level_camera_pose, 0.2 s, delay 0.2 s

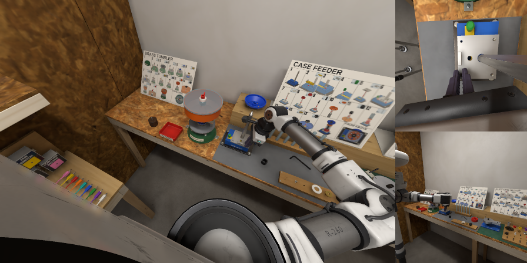R 255 602 424, -22 97 6, 25 0 97, 8. Base. Camera 667, 0 77 64, 100 0 0
R564651356478597506525500597008 B500500500

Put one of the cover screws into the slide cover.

R564652356478597507530500595006
